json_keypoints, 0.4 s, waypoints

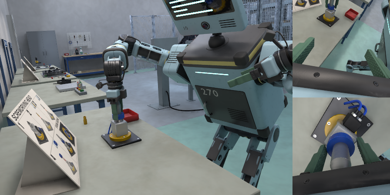R 510 -251 119, -1 0 -100, -76 -65 0, 64. L 329 224 296, 15 -89 -42, -97 -21 9, 110. Base. Camera 1000 614 432, -59 -77 -24, -78 62 -7
{"right": {"points": [510.9, -250.8, 238.6, 542.3, -223.3, 118.4, 477.9, -277.8, 118.8]}, "left": {"points": [310.4, 331.1, 347.0, 265.3, 210.5, 301.8, 392.0, 237.4, 290.4]}, "base": [0.0, 0.0, 0.000]}

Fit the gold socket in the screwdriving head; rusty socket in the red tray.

{"right": {"points": [510.7, -250.4, 238.6, 533.5, -229.6, 118.4, 486.3, -271.4, 118.8]}, "left": {"points": [310.4, 331.1, 346.9, 265.3, 210.5, 301.8, 391.9, 237.5, 290.3]}, "base": [0.1, -0.2, 0.000]}
